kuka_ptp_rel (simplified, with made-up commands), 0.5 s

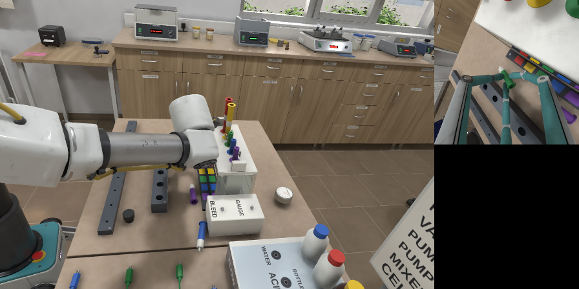R joints 48 49 -68 68 -74 54 -78, 603 -181 52, 16 58 -80, -15 -79 -60, 14, tips 0 -13 198, 12 6 199, -12 6 198. Torso joints 469. Base. Camera 409 -776 526, 37 75 -55, 92 -38 10

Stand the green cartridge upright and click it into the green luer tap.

PTP_REL {A1 0.04, A2 0.01, A3 0.00, A4 0.03, A5 -0.01, A6 0.03, A7 0.05}
GRIP(0.5)
SET_thumb({thumb_x 0.0, thumb_y -1.0, thumb_z 1.3})
SET_index({index_x -0.9, index_y 0.9, index_z -0.3})
SET_middle({middle_x 0.7, middle_y 0.3, middle_z -0.9})
